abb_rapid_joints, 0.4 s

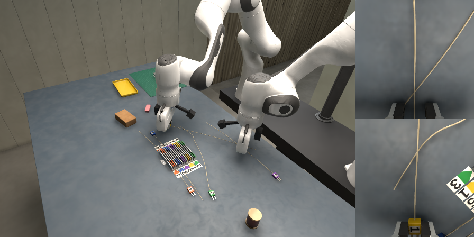R joints 3 31 16 104 -11 46 -113, 678 -158 32, 0 0 -100, 67 75 0, 15. L joints 24 11 12 138 -4 31 -11, 462 64 15, 0 0 -100, -77 -64 0, 26. Camera 997 544 642, -37 -71 -60, -89 46 0
T_ROB_R: MoveAbsJ [3.4,30.7,16.1,104.3,-11.5,46.4,-113.0], vmax, fine, tool0;
T_ROB_R: g_MoveTo 15.0;
T_ROB_L: MoveAbsJ [24.4,11.3,11.5,137.6,-3.9,31.5,-11.1], vmax, fine, tool0;
T_ROB_L: g_MoveTo 26.2;

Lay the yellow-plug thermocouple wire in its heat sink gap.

T_ROB_R: MoveAbsJ [2.9,28.5,16.8,103.8,-10.6,49.1,-113.6], vmax, fine, tool0;
T_ROB_R: g_MoveTo 0.0;
